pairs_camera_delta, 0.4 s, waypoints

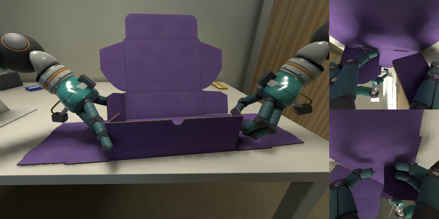R 179 40 348, -56 71 43, -17 41 -90, 43, tips 0 -30 129, 12 29 130, -12 30 131. L -102 39 335, 72 62 31, -9 -36 93, 126, tips 0 105 126, 12 -21 148, -12 -106 126. Base. Head 0 24. Camera 198, 0 -91 -41

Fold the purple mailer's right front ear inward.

R: position x=-39 y=+1 z=+0 rotation rx=+0.0 ry=+7.3 rz=+3.2 grip=-1 thumb thumb_x=+0 thumb_y=+0 thumb_z=+0 index index_x=+0 index_y=+1 index_z=+1 middle middle_x=+0 middle_y=-1 middle_z=+0 | L: position x=-1 y=+13 z=+7 rotation rx=+0.8 ry=-0.8 rz=+0.7 thumb thumb_x=+0 thumb_y=-1 thumb_z=+1 index index_x=+0 index_y=+4 index_z=+1 middle middle_x=+0 middle_y=-1 middle_z=-2 | base forward=+0 left=+0 turn_left=+0.0
